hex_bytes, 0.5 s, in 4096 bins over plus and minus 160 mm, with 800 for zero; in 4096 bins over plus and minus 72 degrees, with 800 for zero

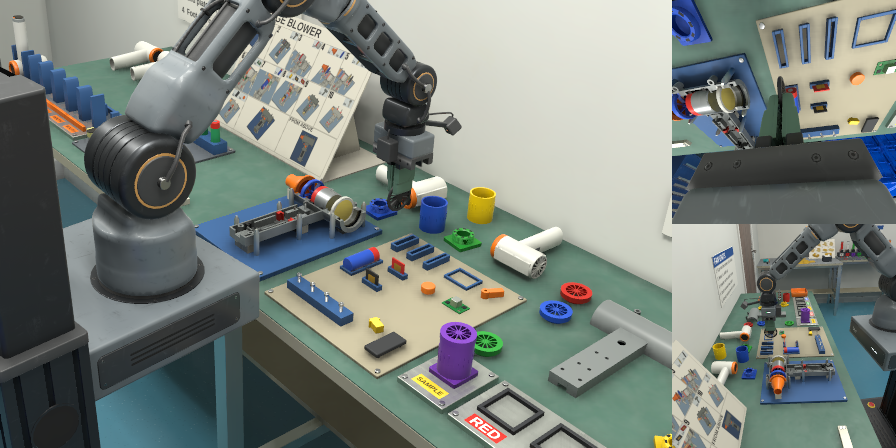R 138 654 1355, 0 100 -1, 64 -1 -77, 3. Base. Camera 787, 2 48 88, 100 -4 0

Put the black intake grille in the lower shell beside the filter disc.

6AF3EB8FC800800800F59800800800
